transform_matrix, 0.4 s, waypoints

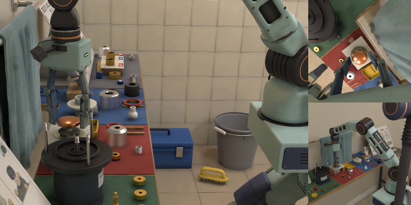R 582 98 101, 0 0 -100, 93 -37 0, 67. Base. Camera 466 1103 521, -7 -93 -36, -100 7 3
matrix: 0.372 0.928 -0.001 0.582 0.928 -0.372 0.003 0.098 0.002 -0.002 -1.000 0.101; gripper: 0.067
base: 0.000 0.000 0.000

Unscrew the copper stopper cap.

matrix: 0.372 0.928 0.001 0.583 0.928 -0.372 0.003 0.098 0.004 0.000 -1.000 0.101; gripper: 0.040
base: -0.001 0.000 0.000
